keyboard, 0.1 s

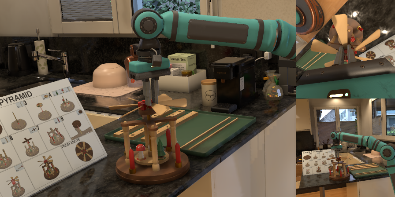R -15 331 1260, -2 100 1, -88 -1 -47, 11. Camera 1469, -2 25 97, 100 8 0

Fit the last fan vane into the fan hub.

> f2 x3
